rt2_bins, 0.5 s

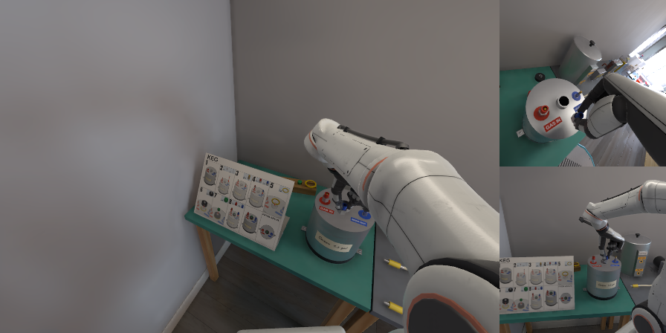R 454 -175 287, 0 0 -100, 1 -100 0, 4, tips 22 47 176, 23 80 178, 9 64 89, -15 61 79, -31 59 72. Base. Camera 27 153 787, 79 -3 -61, -4 -100 0

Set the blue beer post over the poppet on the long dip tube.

0 139 57 137 127 128 140 255 128 128 128 128 128 128 128 128 128 128 128 128 128 128 128 128 128 128
